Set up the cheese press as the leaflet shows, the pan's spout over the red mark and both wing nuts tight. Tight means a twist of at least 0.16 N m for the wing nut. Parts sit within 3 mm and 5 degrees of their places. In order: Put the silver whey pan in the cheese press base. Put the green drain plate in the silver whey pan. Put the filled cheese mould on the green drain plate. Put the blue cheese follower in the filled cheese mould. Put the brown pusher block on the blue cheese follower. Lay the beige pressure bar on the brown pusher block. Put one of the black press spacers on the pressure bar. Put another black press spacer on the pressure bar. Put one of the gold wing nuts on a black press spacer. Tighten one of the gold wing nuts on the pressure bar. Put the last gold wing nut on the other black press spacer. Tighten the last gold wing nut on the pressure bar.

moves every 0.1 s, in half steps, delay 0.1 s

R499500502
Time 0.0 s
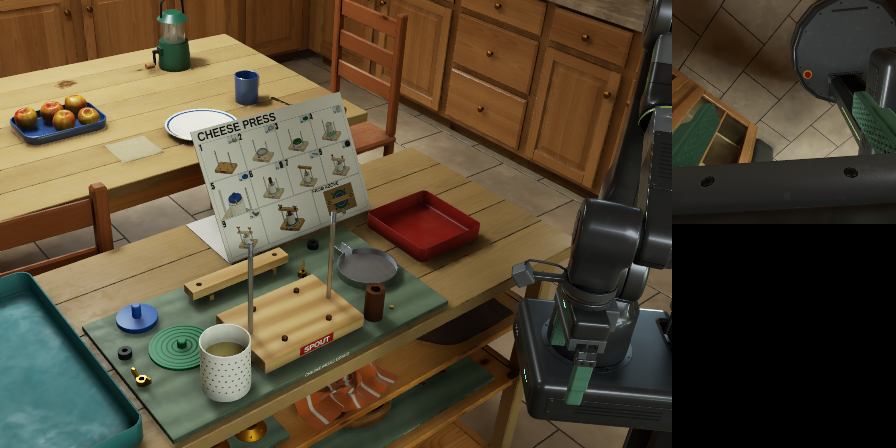C532 R597688457500600500507500600110e634582527

B500502497
B501506491
B503512482
B505518472
B507524463
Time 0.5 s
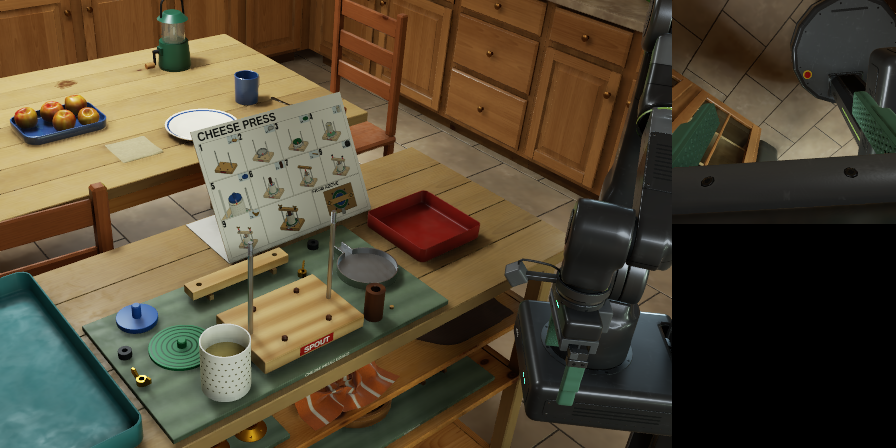C532 R592688456500600500512500599110e633582523

B508529455
B510534448
B511538441
B513541434
B514545429
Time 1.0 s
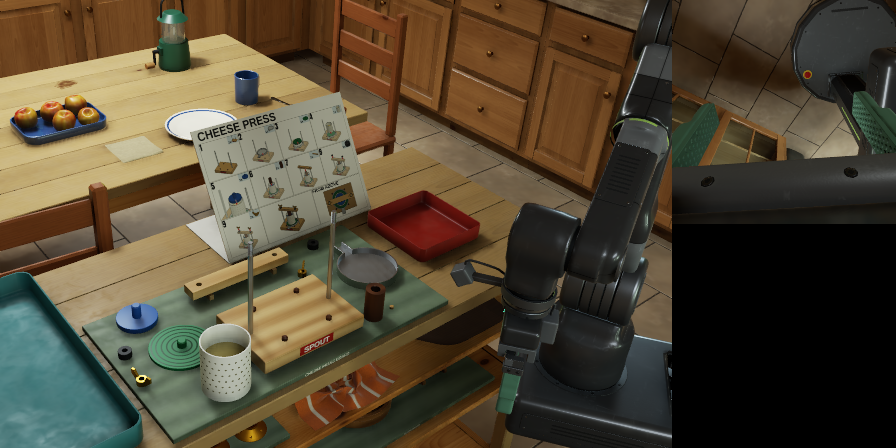C532 R570689451500600500532500595110e624582509

B515548425
B515549422
B516550420
B517551419
B517552418
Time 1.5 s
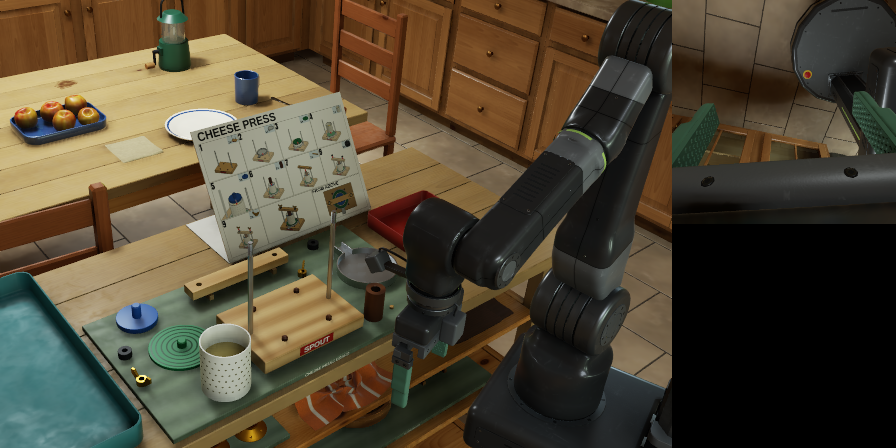C532 R539689452500600500558500581110e607582492

B516551419
B515549422
B515547426
B514545430
B512541435
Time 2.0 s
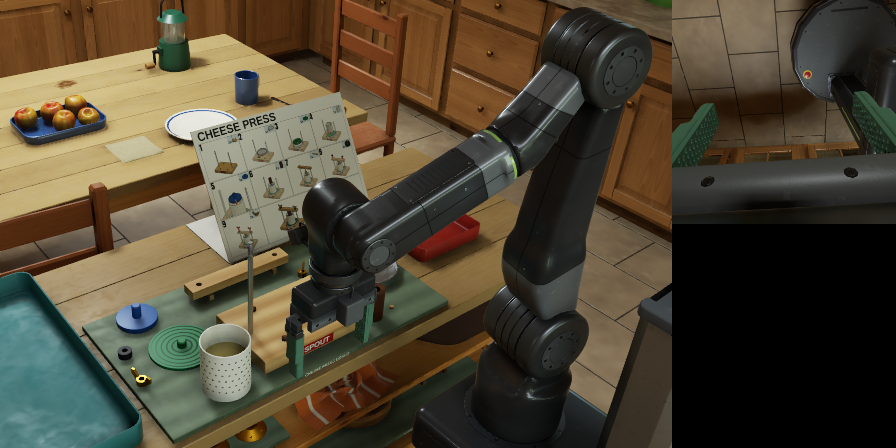C532 R509689462500600500579500561110e586582481

B511537441
B510533448
B508528456
B506523464
B504517473
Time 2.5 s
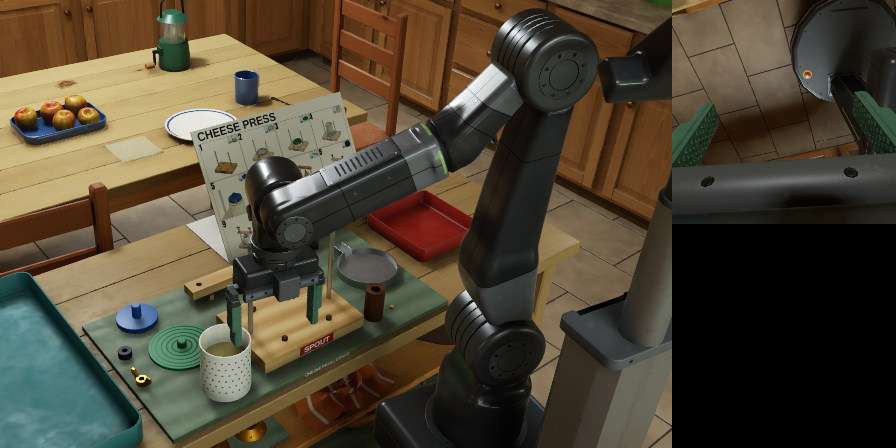C532 R492689473500600500589500545110e572582477

B503511482
B501505492
hold
hold
hold
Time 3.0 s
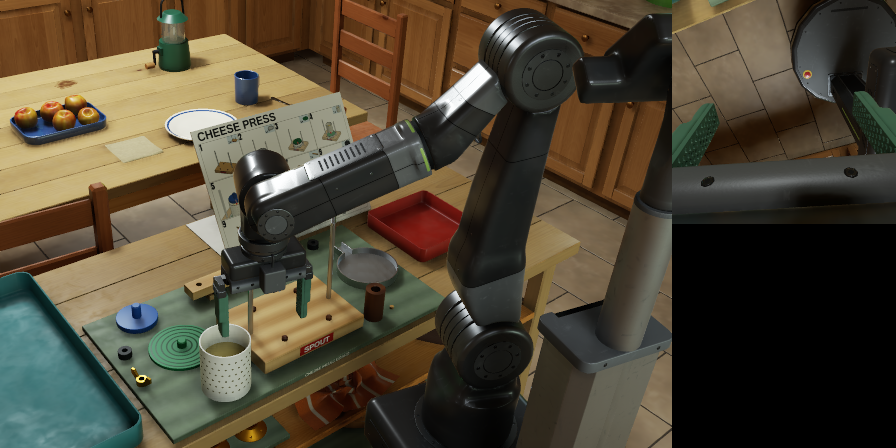C532 R490689476500600500591500542110e569582477

hold
R501474511500506500500
R505448525500516500460
R507444552500538500460
R507456578500556500460
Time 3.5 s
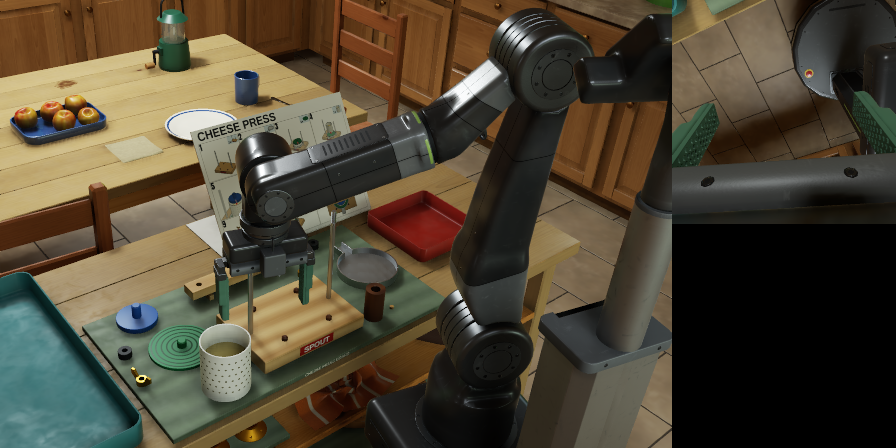C532 R490680481500600500596500529110e574582478

R506476594500564500500
R506494600500566500460
R504508602502568501464
R503518604503568499500
R505528604503566499500
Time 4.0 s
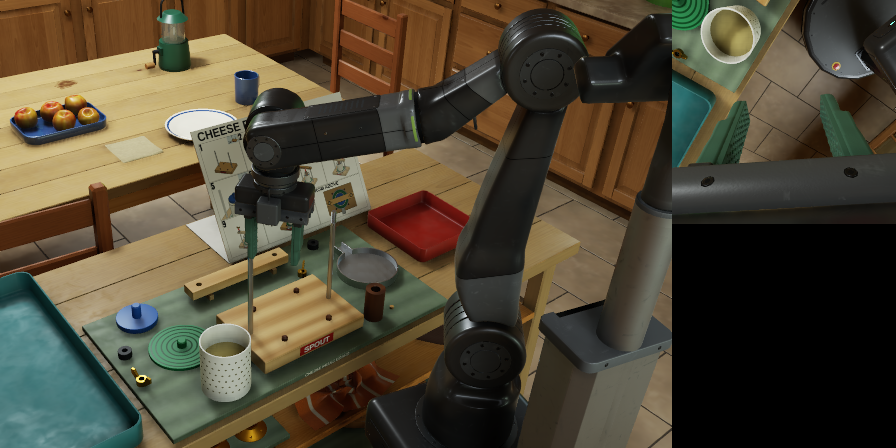C532 R492679507500600499595500468051e571582478

R505536606502566501500
R503540606502564501500
R503542604500562500500
R504546602500560500500
R505550600502558501500
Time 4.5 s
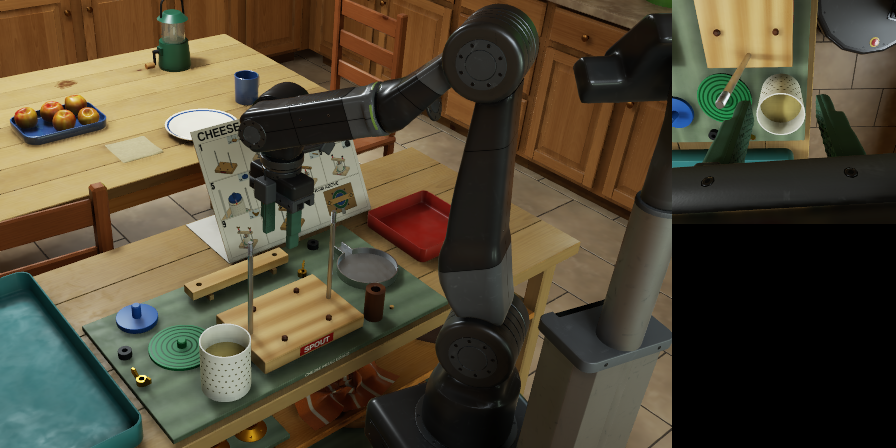C532 R493689535500600499560499420051e555584486

R505552598503554499500
R508554597503552499500
R508556597502552501500
R510558595502550501500
R513558594502548501500
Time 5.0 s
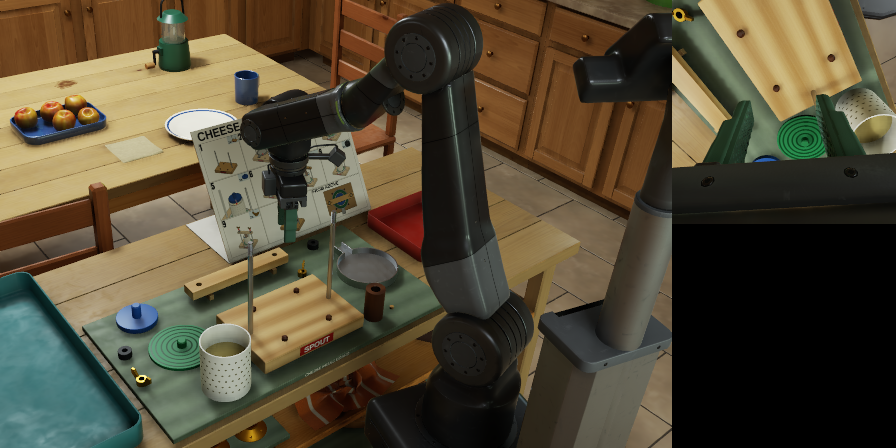C532 R495704561500600499515499401051e541590503

R513558592502548501500
R516560591502546501500
R520562590503544499500
R525560589501542498500
R530558587500542500500
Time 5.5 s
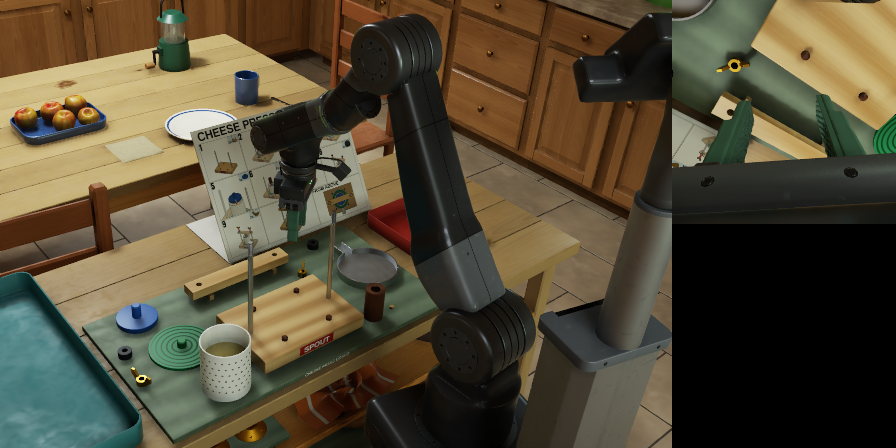C532 R500720587500600499472499404051e532602524

R535558584502540501500
R542556582502538501500
R550552581502538501500
R558550577502538501500
R566544571502536501500
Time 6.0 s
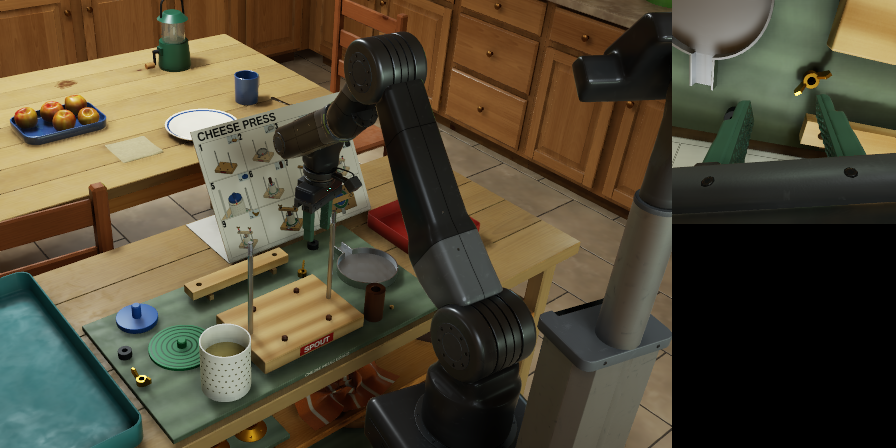C532 R512736609500600499439499421051e532615544

R570538566502534501500
R562528551501530498500
R548520536501522498500
R526508518
R510502503502502501500
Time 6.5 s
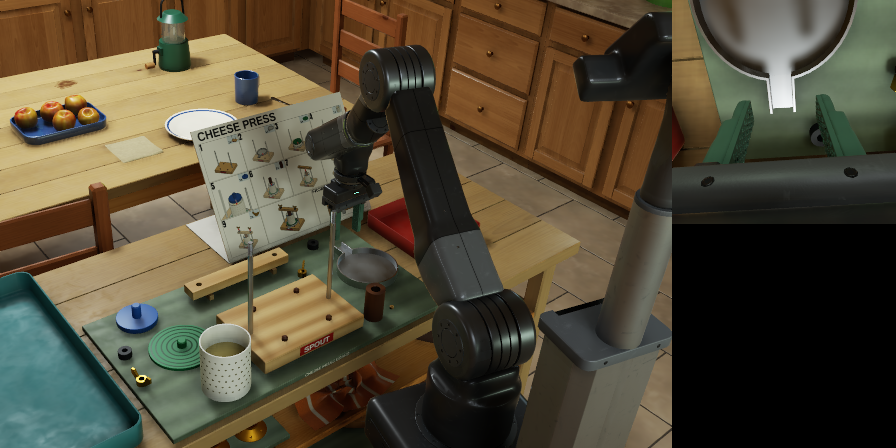C532 R526743622500600499423500437051e538622554

hold
hold
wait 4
R501496498
hold
hold
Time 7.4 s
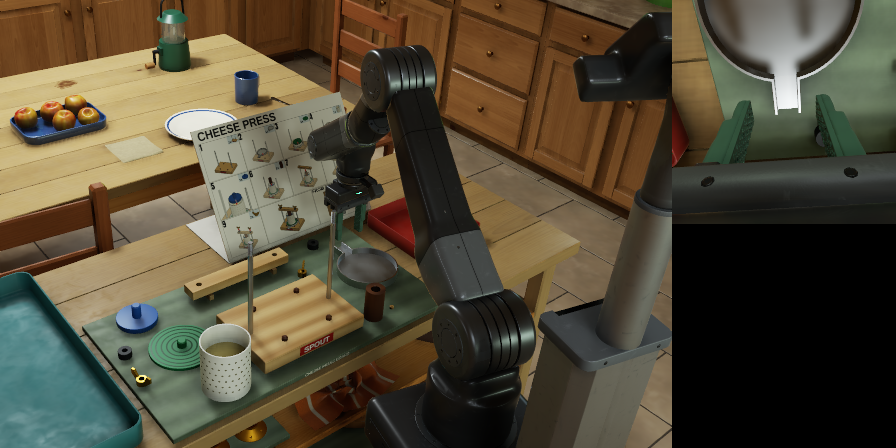C532 R526743621500600500423500437051e538621554

hold
R496520499500502500500
R493540502
R492548504500502500500
R495548503
R498540499
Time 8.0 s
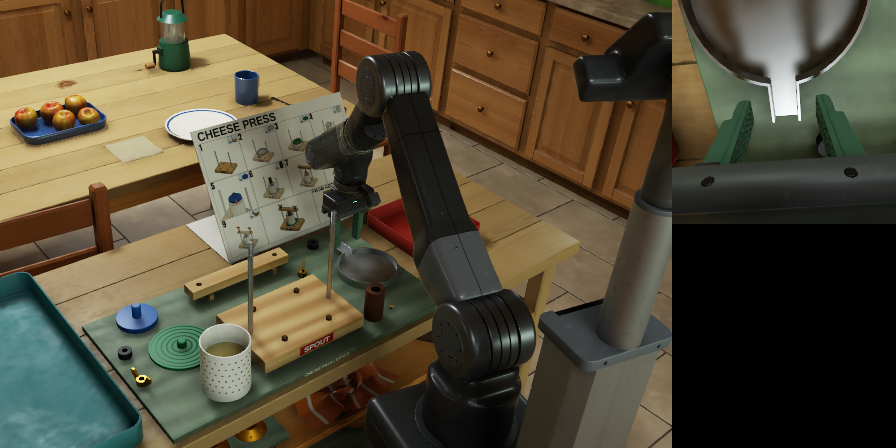C532 R524751622500600500422500438051e536628558

R501528496
R501514498
R501504498
hold
hold
